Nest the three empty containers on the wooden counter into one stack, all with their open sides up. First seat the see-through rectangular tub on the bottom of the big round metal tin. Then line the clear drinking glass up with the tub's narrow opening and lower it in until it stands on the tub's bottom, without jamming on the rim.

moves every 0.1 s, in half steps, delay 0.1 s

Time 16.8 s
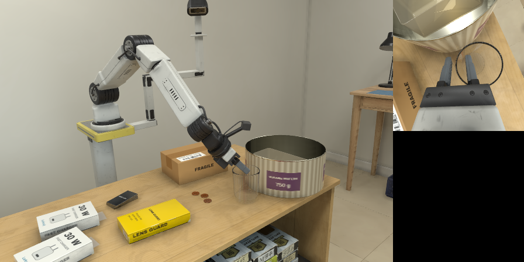C516 R533600465565573520529500404026

R501506498
hold
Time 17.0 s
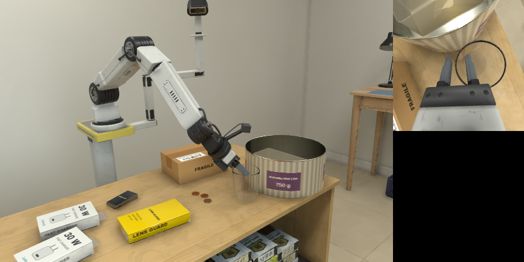C516 R533601465565573519529500404026

R500500500
hold
R500500500500500500474
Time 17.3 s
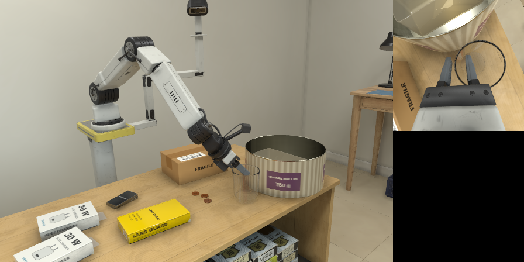C516 R533601465565573519529500404026

R500500500
hold
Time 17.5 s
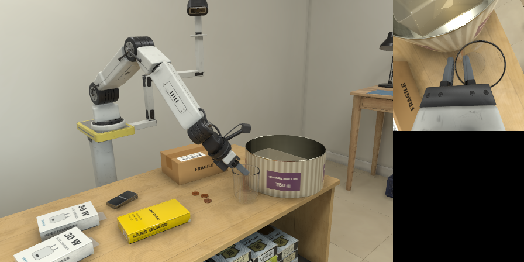C516 R533601465565573519529500404010

hold
hold
R499496502
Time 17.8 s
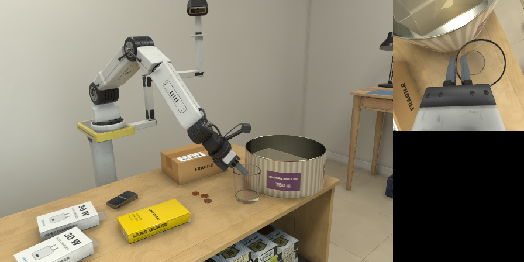C516 R533601465565573519529499404008

R498486499
R497464497
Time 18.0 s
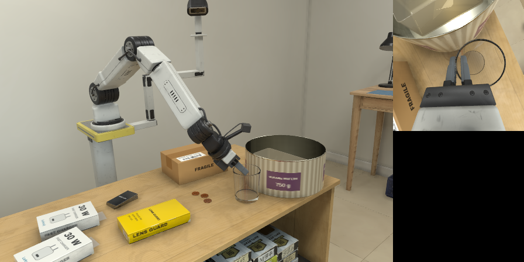C516 R533601465565573519529500404008

R496440492
R494418494498496499500
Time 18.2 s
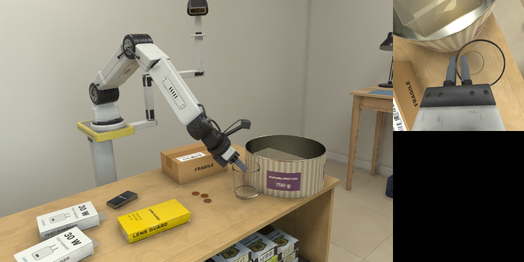C516 R532596465565573520529500404008

R493402495498490499500
R494394498498486499500
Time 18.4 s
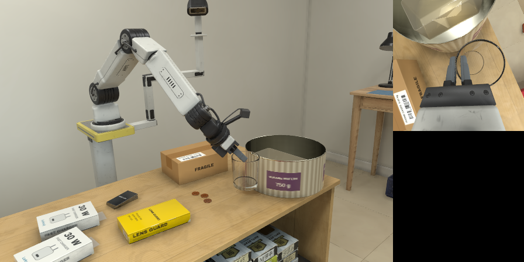C516 R532587464565573521530500405008

R500392500496486499500
R517406517496486499500
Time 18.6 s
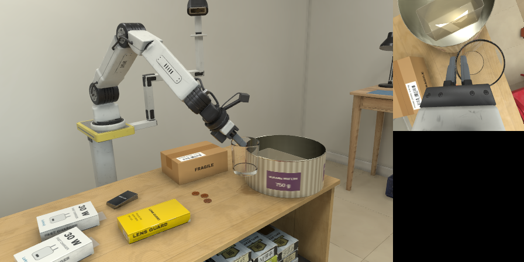C516 R531576464564574524535499406008

R544426539496484499500
R565456557498482499500
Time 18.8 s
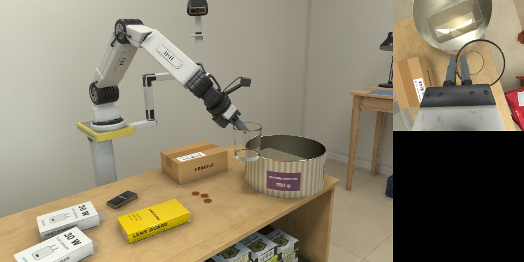C516 R534566466562574526540498409008

R576480567498484499500
R581498571496484499500
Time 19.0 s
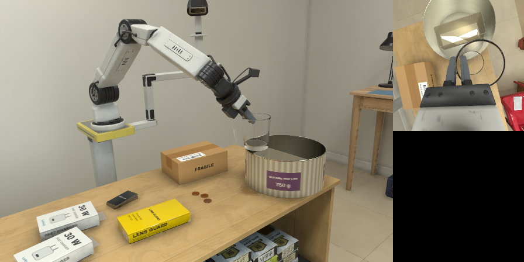C516 R541563473561574529546497411008

R581504571497484497500
R576518567497484497500
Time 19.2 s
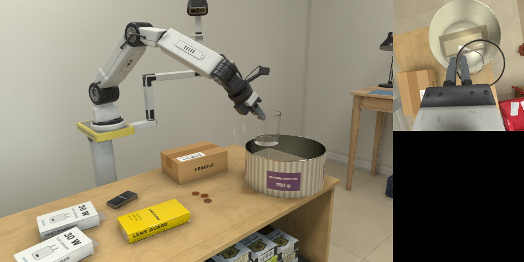C516 R550563480559574532551496414008

R570536560498486499500
R552548546498488499500
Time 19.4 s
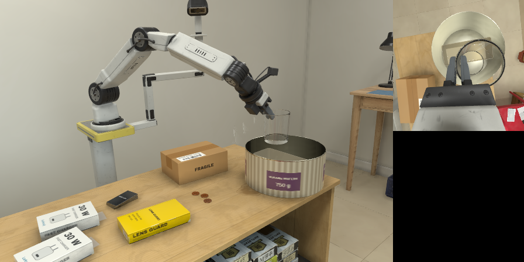C516 R558565487558574535556495418008

R531552528498492499500
R514544513498496499500
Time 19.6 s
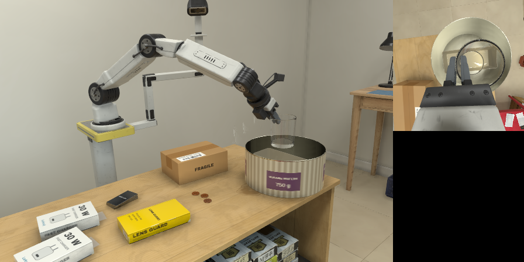C516 R563571492556574537560495420008

R507532505
R502518501
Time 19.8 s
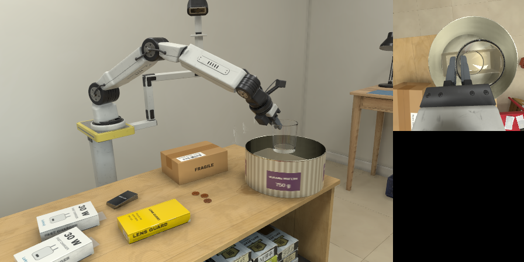C516 R564576493555574537561495421008

R500508500
R500504500
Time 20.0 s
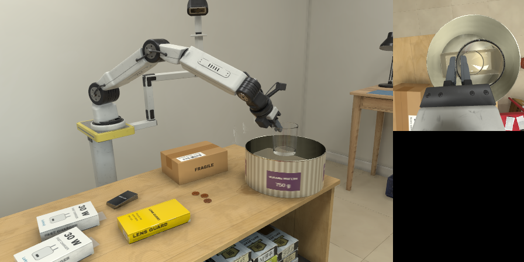C516 R565577493556574537561494421008

hold
hold
